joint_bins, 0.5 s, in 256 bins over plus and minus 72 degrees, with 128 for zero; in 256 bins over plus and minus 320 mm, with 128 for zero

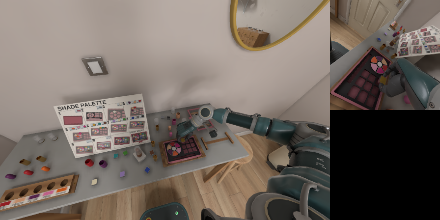R joints 58 69 -80 107 108 -54 -67, 419 -191 50, 1 1 -100, -1 100 1, 10, tips 15 29 124, 15 63 125, 6 44 71, -10 40 63, -21 39 57. Torso joints 707. Base. Camera 131 -22 629, 68 -15 -72, -22 -98 0

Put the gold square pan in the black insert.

127 128 128 127 128 129 127 17 128 128 128 128 128 128 128 128 128 128 128 128 128 128 128 128 128 128 128
